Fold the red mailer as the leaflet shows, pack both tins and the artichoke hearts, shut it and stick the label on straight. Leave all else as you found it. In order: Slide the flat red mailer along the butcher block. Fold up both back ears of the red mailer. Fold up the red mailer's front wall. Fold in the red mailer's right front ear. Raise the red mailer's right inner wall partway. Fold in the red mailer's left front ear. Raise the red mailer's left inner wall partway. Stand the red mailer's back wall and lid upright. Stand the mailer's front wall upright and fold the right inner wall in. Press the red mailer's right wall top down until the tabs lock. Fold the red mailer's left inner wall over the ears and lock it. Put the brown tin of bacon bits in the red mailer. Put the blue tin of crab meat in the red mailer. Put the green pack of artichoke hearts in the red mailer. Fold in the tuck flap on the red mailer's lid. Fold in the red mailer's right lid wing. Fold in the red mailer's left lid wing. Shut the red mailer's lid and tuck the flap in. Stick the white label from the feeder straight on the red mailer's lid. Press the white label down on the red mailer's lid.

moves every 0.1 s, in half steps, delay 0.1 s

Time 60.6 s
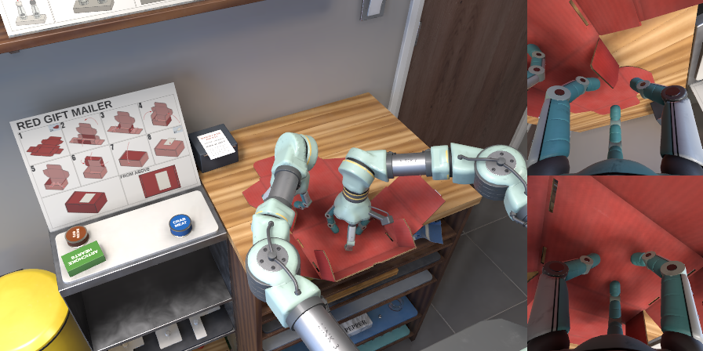C544 R547738443500600500410500457051t500467646i530517646m471516646e613663421 L508719458495593535409510461048t500532647i528484646m472484647e499672369

Rm500501501 L512556503t500495500i496502500m504503500
L505546502t500495500i496502500m504503500
L500526500t500495500i496503500m504503500
Rt500500501m500501502 Lt500495500i496503500m505502500
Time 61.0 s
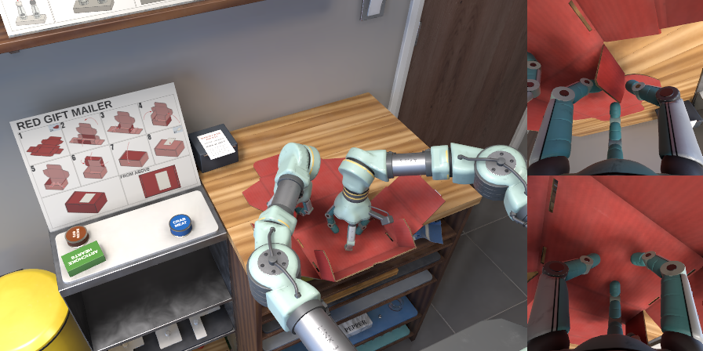C544 R547738443500600500410500457051t500467646i530517646m471516646e613663421 L510727459495593535409510461036t500525647i523486646m477487647e500677369

Ri496499502 L499500498t500495500i496503500m505502500
L499500498t500495500i496502500m505502500
Ri496499501 L497500499t500495500i496502500m505503500
Lt500495500i496502500m504503500
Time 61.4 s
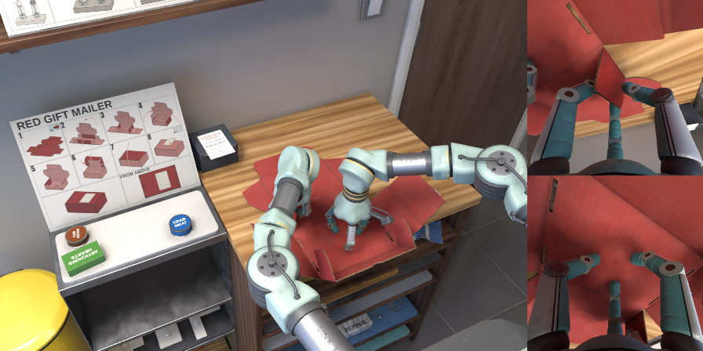C544 R547738443499600500410500457051t500467647i529516647m472516647e613663421 L510728459495593535409510461024t500519647i518489646m483490647e499678369

Rm500502501 Lt500495500i496502500m505503500
Ri496500501 L499498498t500495500i496502500m505503500
Lt500495500i496503500m505503500
Ri495500501 L499498498t500495500i496503500m505503500
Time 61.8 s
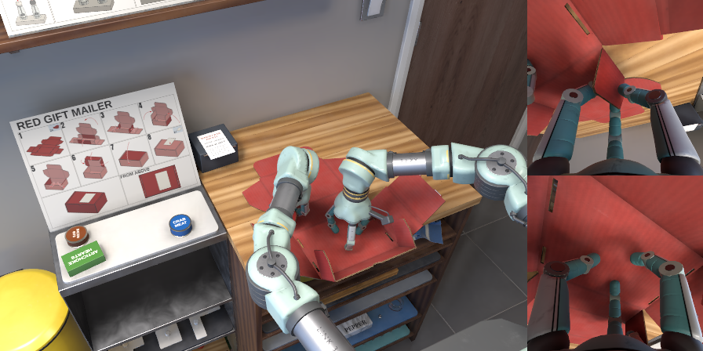C544 R547738443499600500410499457050t500467647i529516647m472516647e613663421 L509728459495593535409510461012t500513647i514492647m488493647e499678369

Ri495500500m500503500 L499500498t500500499i496503500m506504499
Rt500501500 L499500498t500501499i496502500m506504499
L497500499i495503500m506504499
Li495503500
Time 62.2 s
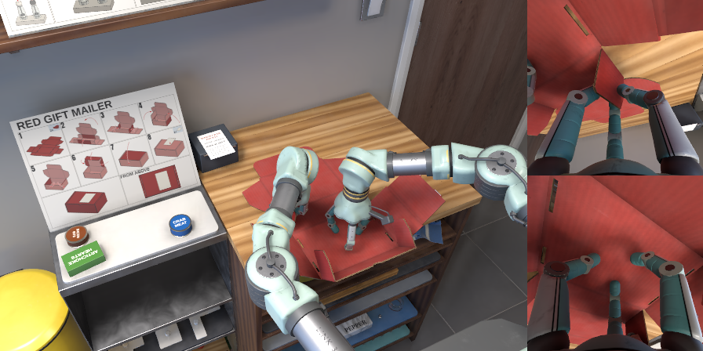C544 R547738443499600500410499457051t500467647i529517647m471516647e613663421 L509728459495593535409510461005t500512647i510494647m493495648e499678369

Li495503500
Ri494499500 L501498497t500496499i495503497m506504496
L502496495t500492496i490505493m511507492
L502492490t500488494i486507489m516509488
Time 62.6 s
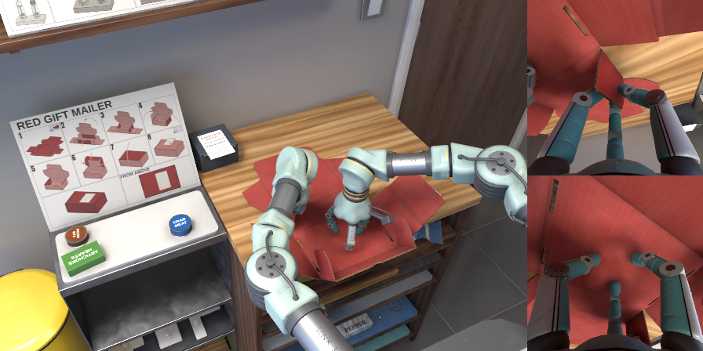C544 R547738443500600500410500457051t500467647i529517647m471516646e613663421 L509728458495593535409510461002t500513647i507496648m494496648e499678369

L506486484m515509489
Rm500503501 L508482477497500499500i487507491m515509490
L512480471
L512480467
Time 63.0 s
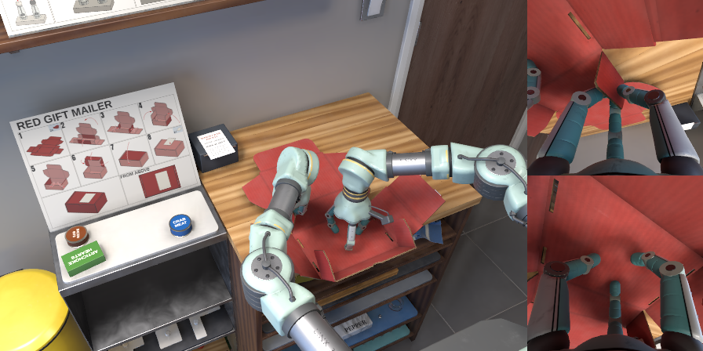C544 R547738443500600500410500457051t500467647i529517647m471516646e613663421 L509727456495593535409510461000t500512646i506497646m495497647e497677367

L517484463497500499500
Rt500500499 L517488458495500498500
Ri493499499 L516494456
Ri493499500 L519498457497498497500
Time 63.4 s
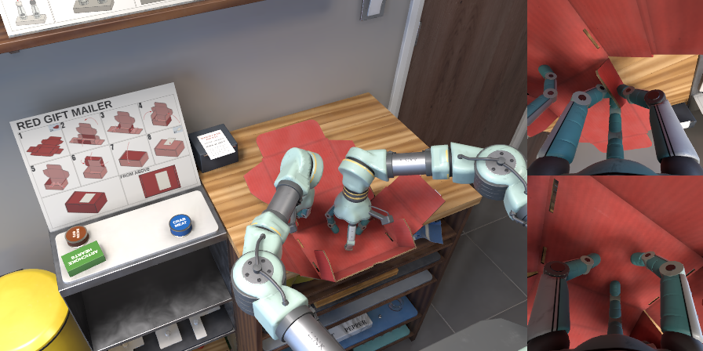C544 R547738443500600500410500457051t500467647i529517647m471516646e613663421 L511724451495594534409510461000t500512646i506497646m495497647e493675364

Ri493499500 L521504458501494502500
Rt500500501 L525508461505488502500
L527514462510484502500
Rm500504502 L528518464513482501500
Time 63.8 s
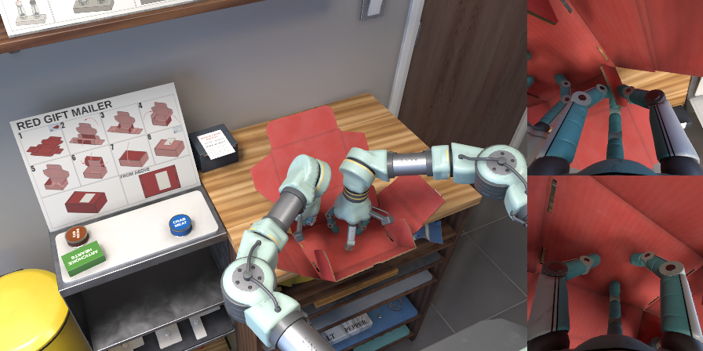C544 R547738443499600500410499457050t500467646i529516646m471516646e613663422 L514724444493593535410509458000t500511646i506497646m495497647e488675360

Rt500499501 L525522468516482497500
L523522473516482496500
Ri494500500 L518524477517484493500
L517524480515486494500
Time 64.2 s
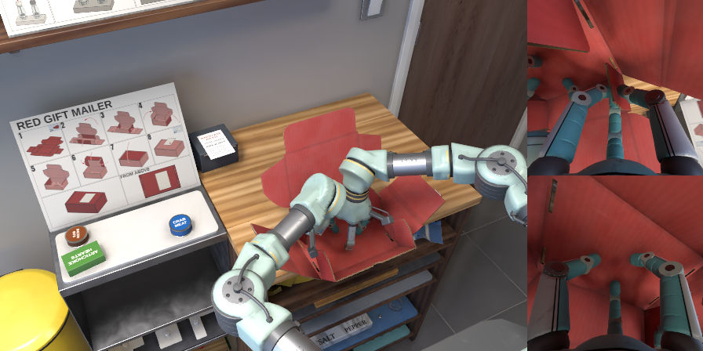C544 R547738443499600500410499457049t500467646i528516646m471516647e613663421 L518726439489589543415514450000t500511646i506497646m495497647e485679356

L513524484
L508520488503496497500
L506514493
Ri496500501 L503510497499500498500
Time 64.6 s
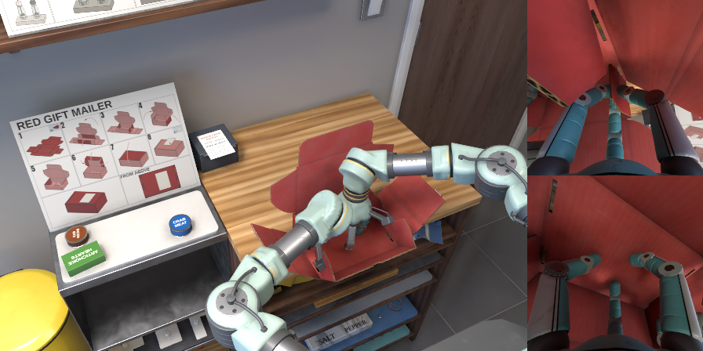C544 R547738443499600500410499457049t500467646i527516646m471516647e613663421 L520729436489586549418520446000t500511646i507497646m496497647e482683354

hold
hold
R504512498t500497501i498501501m499505502
R504494498500500500500t500488501i506506501m490510501 L500506500t500483491i478512484m523514482
R507458501501500502500t500476500i517512501m481516500 L500512500t500474483i468518471m533520469
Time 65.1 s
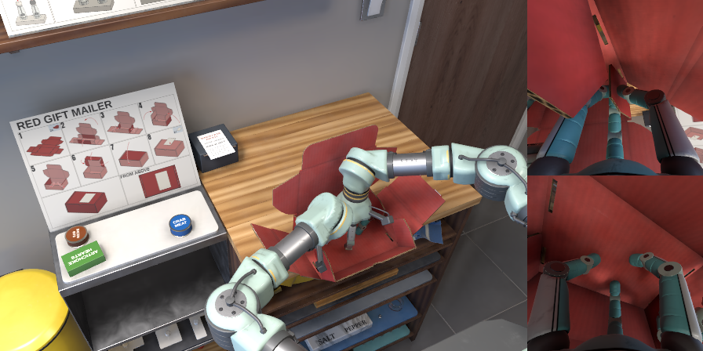C544 R547738443499600500410499457049t500467647i527516647m471516647e613663421 L521730436489586549418520446000t500511646i507497646m496496647e482684353

R512418502502498506500t500473498i522514499m476518498 L500518500t500473481i467519467m534521465
R517382504503498507500t500488499i515507499m486507499 L501518497
R519374505502498510500t500500499i506501499m497498499 L503518497i467519468
R516380517502498510500t500505500m503495500
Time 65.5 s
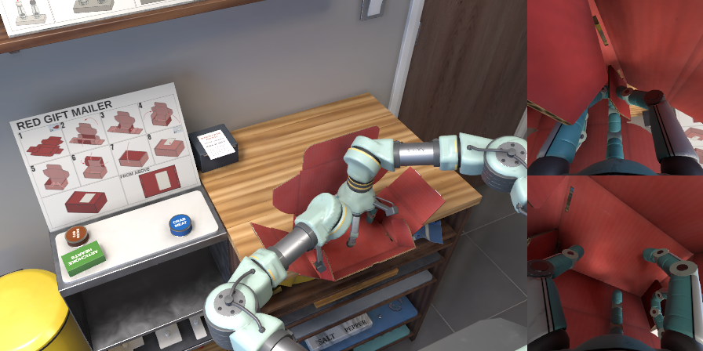C544 R549727444497600501410498457098t500441646i545528647m451532646e617656421 L520730436489586550418521446000t500509645i506497646m497496646e482684353

R509388531503498512500m503496500 Lt500475483
R499400548504498514500
R490410563505498517500
R486420573504498520500m500499500
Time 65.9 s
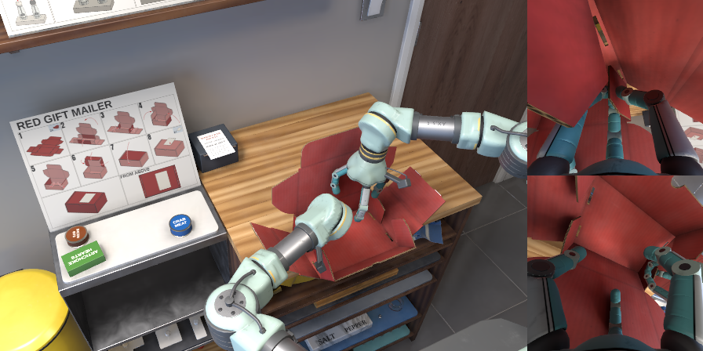C544 R550707448490599503411492456091t500446646i546527647m454527646e621646420 L520730436489586550418521446000t500509644i506496646m497496646e482684353

R484428574504498520500
R490450554504498514500
R502476525503500507500m497500500
R524498490502500506500m496500500
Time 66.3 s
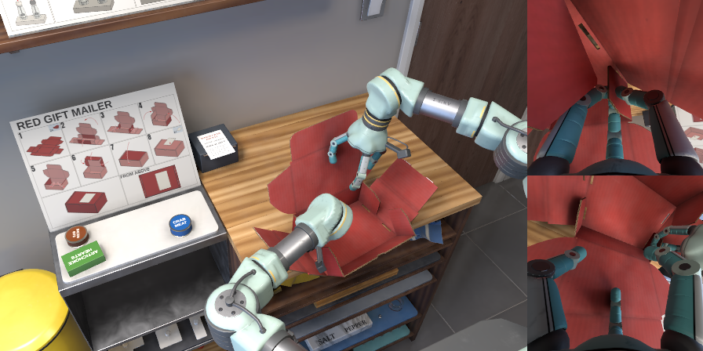C544 R547695460479598504413483454089t500446646i546527647m457526647e617645418 L520730437489586550418521446000t500508644i506496646m496496646e482684353

R548508464502500506500
R568510450502500506500m496500500
R587510450501500506500
R601506461501500508500m498500500
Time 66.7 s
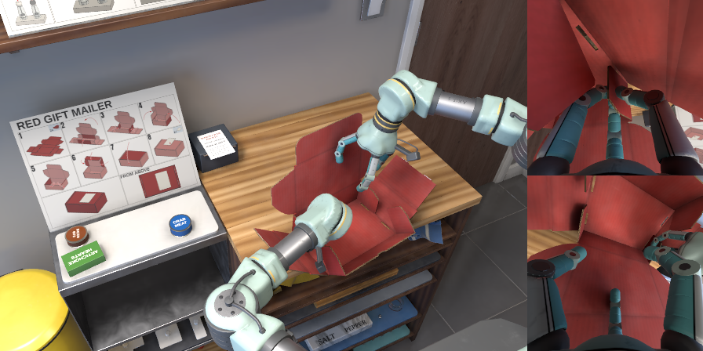C544 R553695457476597506414482453091t500446646i546527647m454526647e630643421 L520730437489586550418521446000t500508644i506496646m496496646e482684353

R613500485500498511500m501500500
R617492505502498510500
R618490522502498510500
R615494525501498508500
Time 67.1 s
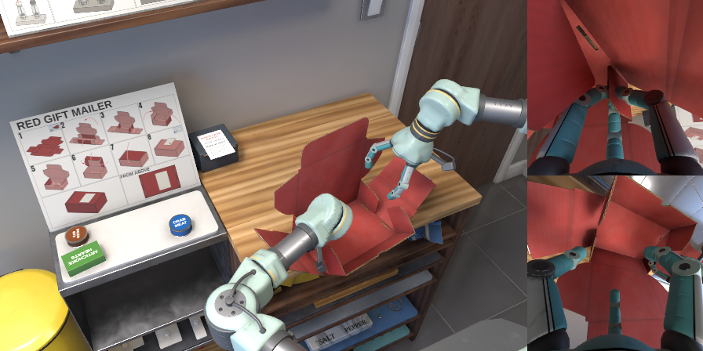C544 R571696453470595507415477453092t500446646i546527647m453527647e654642423 L520730437489586550418521446000t500508644i506496646m496496646e482684353

R613502521501498508500
R610512514501498508500
R604526504502498510500
R599536497502500510500
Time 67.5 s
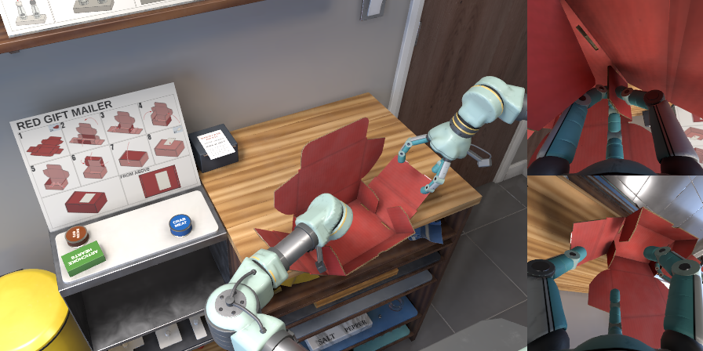C544 R591696457465593508417473451091t500446646i546527647m453527647e675646421 L520730437489586550418521446000t500508644i506496646m496496646e482684353

R591546490501500508500
R588550487501500508500
R584554484501498508500
R584554484501498508500e583548460
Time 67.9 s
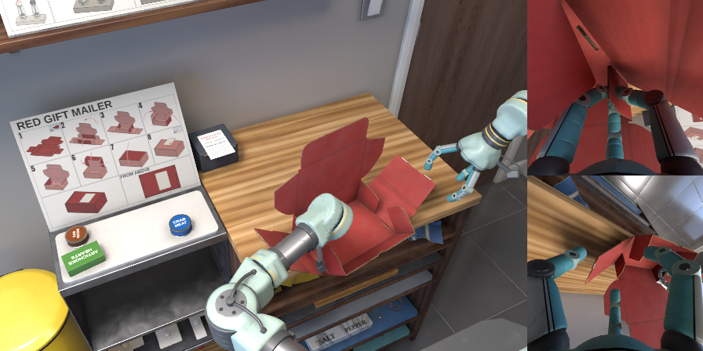C544 R608703456460591509419469451091t500446646i546527647m453527647e693654417 L520730437489586550418521446000t500509644i506496646m496496646e482684353

R584554484501498508500e579546456
R576546485501498508500
R550530490
R522512495501500502500
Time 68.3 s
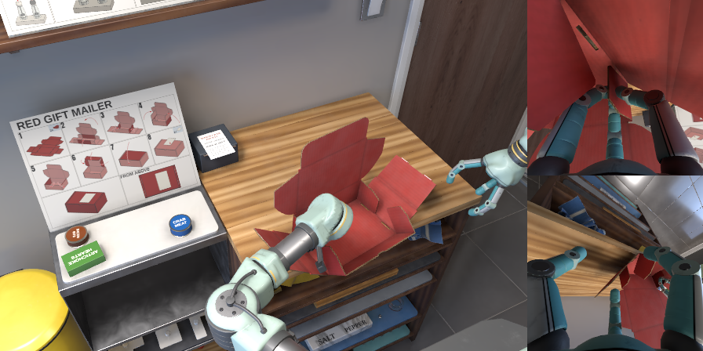C544 R622713454454588510421465450091t500446646i546527647m453527647e708663409 L520730437489586550418521446000t500509644i506496646m496496646e482685353

hold
L500516496
hold
hold
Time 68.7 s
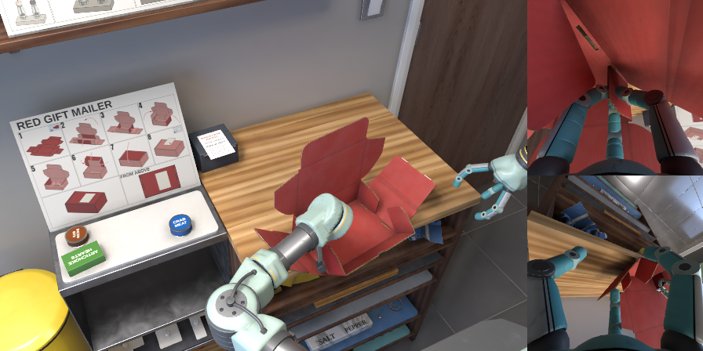C544 R625714453454588510421464449091t500446646i546527647m453527647e710665407 L520730437489586550418521446000t500508644i506496646m496496646e482685353

hold
R496498500
hold
hold
R497498499
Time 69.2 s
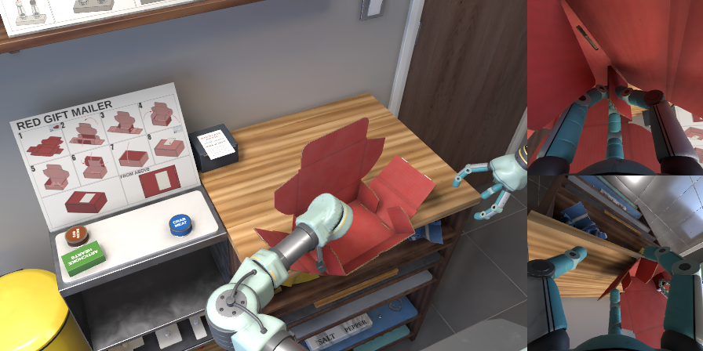C544 R625714454454588510421464450091t500446646i546527647m453527647e710665407 L520730437489586550418521446000t500509644i506496646m496496646e482685353

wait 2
R469468498505494502500 L500518496
R439436500509490505500 L500520496
R413410500511484506500 L500524496
R407408500511484506500
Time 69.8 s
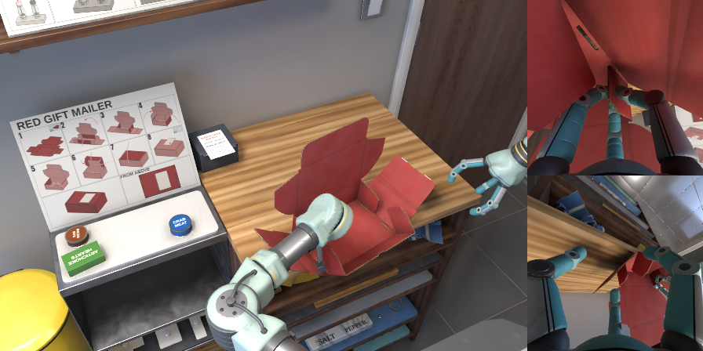C544 R619708454452587511424465446091t500446646i546527647m454526647e707663409 L520730437489586550418521446000t500508644i506496646m496496646e482685353

R402414498511484506500 L500526496
R396422496511488506500e428450530
R385434490509490507500
R377448487509494507500
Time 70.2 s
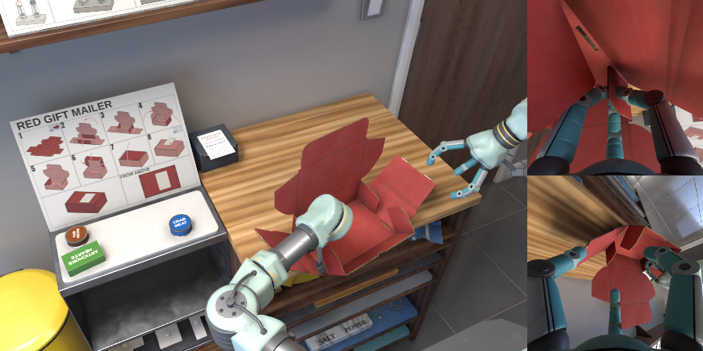C544 R602694454448584512430466437091t500446646i546527647m454526647e696655415 L520731437489586550418521446000t500508644i506496646m496496646e482685353

R370466481509496505500
R368478480509498505500 Lt500475483
R366486476509500505500
R367488478507500506500
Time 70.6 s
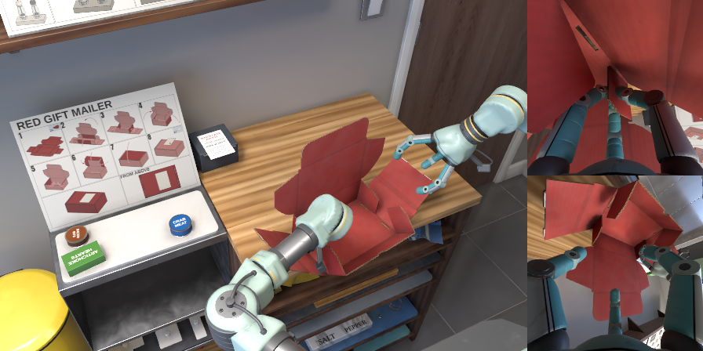C544 R579688451445582515433467433091t500446646i546527647m454527647e680648420 L520731436489586550418521446000t500508644i506496646m496496646e482685353

R366486476507500506500
R368488480507500506500e385482512
R375490488507500506500e389484506
R389492504507500506500
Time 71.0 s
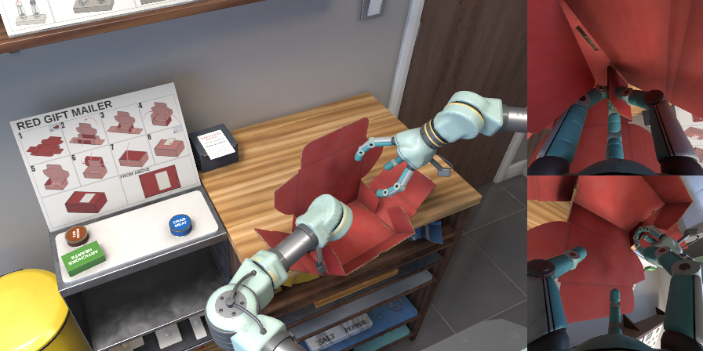C544 R556686447443580518434468432091t500446646i546527647m454527647e661645423 L520731436489586550418521446000t500508644i506496646m496496646e482685353

R412494524
R434498539
R451500549
R457502553
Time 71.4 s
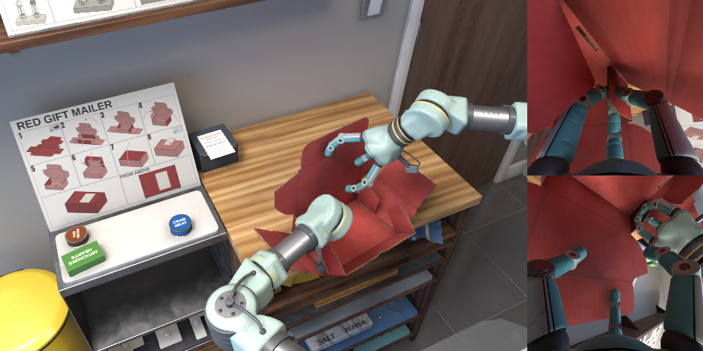C544 R541685451441579520435468431091t500446646i546527647m454527647e645644424 L520731436489586550418521446000t500508644i506496646m496496646e482685353

R458502555
R456502556 L501524497
R454502554
R456502551
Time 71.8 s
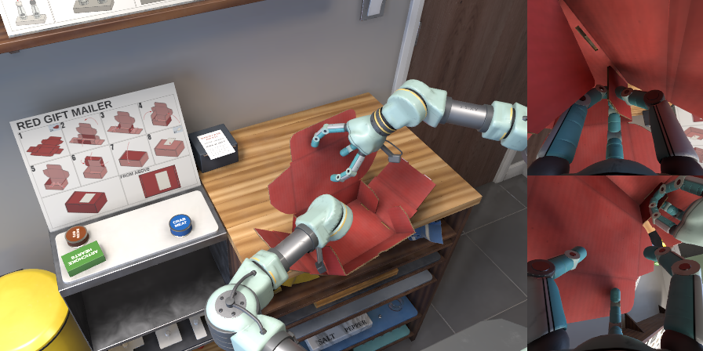C544 R533686461441578519435468431090t500446646i546527647m456526647e635647424 L520731437489586550418521446000t500508644i506496646m496496646e482685353

R469502535m497501500
R491500515
R535496481t500501501m496501500
R579492456
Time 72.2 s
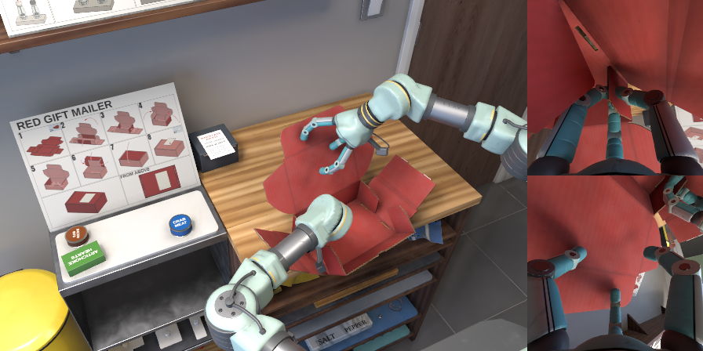C544 R529686466441578520435468431091t500446646i546527647m455527647e625650422 L520731437489586550418521446000t500508644i506496646m496496646e482685353

R611492440
R622494435
R625498447497500497500m499499500
R625500462493500494500m501499500
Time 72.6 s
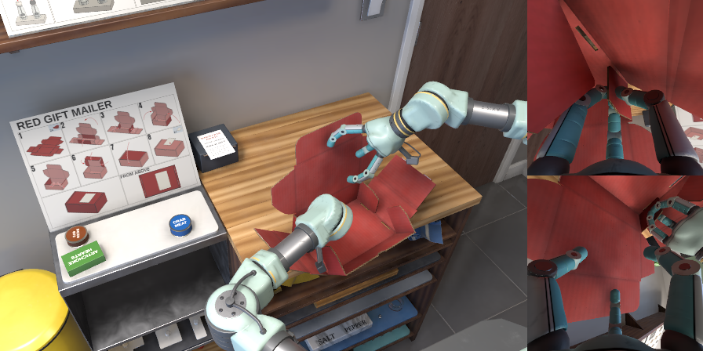C544 R547685456441578520435468431091t500447647i546527647m453527647e646646425 L520731437489586550418521446000t500508644i506496646m496496646e482685353

R626506485488500492500
R628510500485500491500
R628514511485500489500m501500500
R627514511485498489500
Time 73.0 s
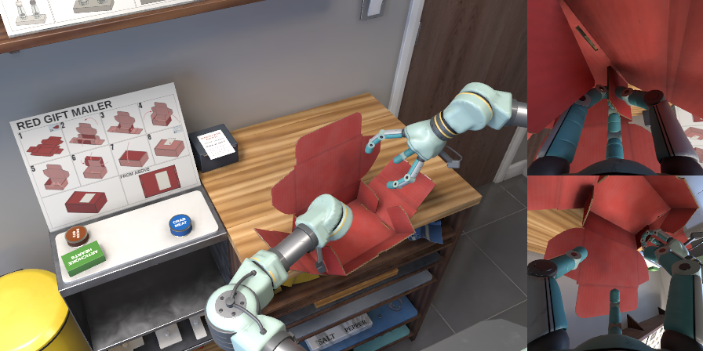C544 R569686454444581516433467433091t500447647i546527647m453526647e666646423 L520731437489586550418521446000t500508644i506496646m496496646e482685353

R625514512486498488500
R623514513485500491500
R623520517487500490500e570514477
R618530522488500492500e563520480
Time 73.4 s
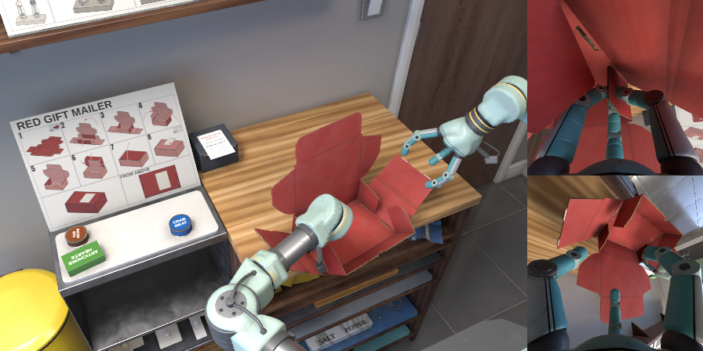C544 R591689456449585509431465436091t500447647i546527647m454527647e681649420 L520731437489586550418521446000t500508644i506496646m496496646e482685353

R608544528491500493500e555522481
R595558536493500494500e545532488
R583572541496500495500e533540495
R571582544
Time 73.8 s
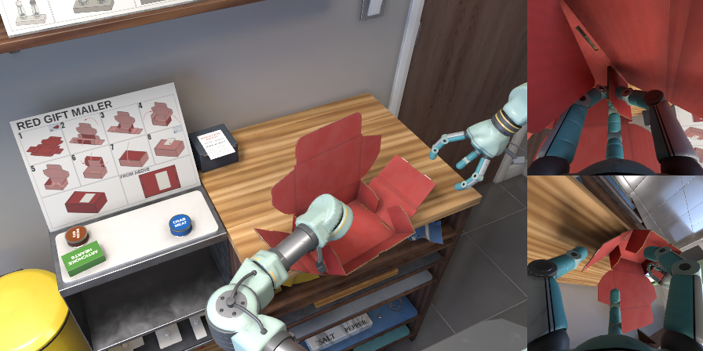C544 R610697461452587504430464438091t500447647i546527647m454527647e692653416 L520731437489586550418521446000t500508644i506496646m496496646e482685353

R563588547
R556584546
R537558532
R518528516
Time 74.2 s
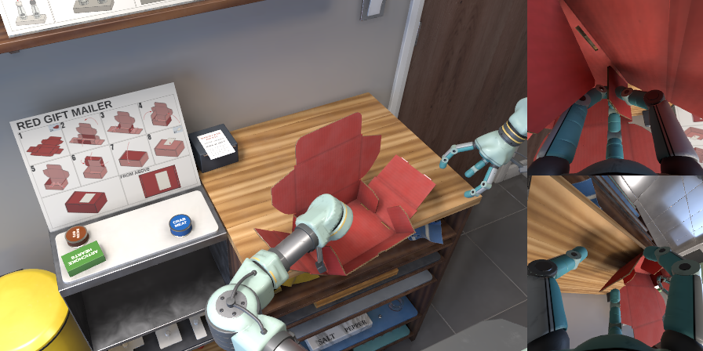C544 R621712469452588503430464438091t500447647i546527647m454527647e697662416 L520731437489586550418521446000t500508644i506496646m496496646e482685353

hold
hold
hold
hold
R494524496t500495500i504502500m496502500
